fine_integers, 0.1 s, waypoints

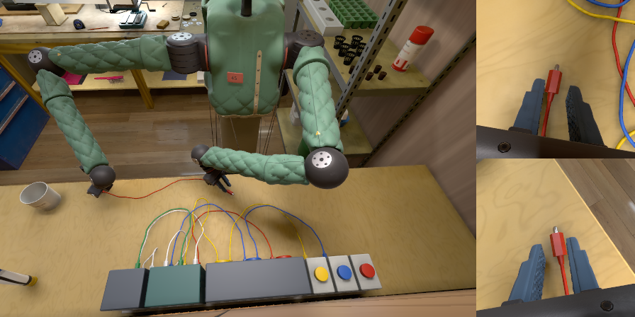R 442 -695 1003, -19 -54 -82, -95 32 0, 25. L 461 -107 1005, 33 47 -82, 81 -58 0, 25. Base. Camera 928 -90 1909, -57 4 -82, 5 100 2
44151,-69517,100282,15161,-21174,4708,2465,46122,-10661,100462,-24521,-12608,-7730,2465,0,0,0

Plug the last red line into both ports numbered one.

44178,-69457,99918,15033,-21264,4657,2465,46155,-10708,100098,-24611,-12548,-7744,2465,5,-9,-6
